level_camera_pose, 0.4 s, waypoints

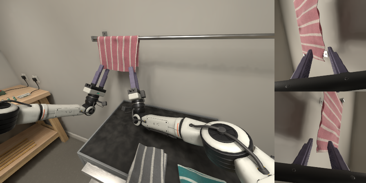R -26 140 504, -16 -74 66, -27 -61 -75, 45. L -202 141 560, 34 -78 52, 27 61 74, 46. Base. Head 15 28. Camera 1400, 0 47 88, 100 0 0
R494535376484426566473439425045 L450535390534422552527561574046 B500500500 E500500

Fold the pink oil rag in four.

R493534376484426565473440425045 L449534390533420551527560576045
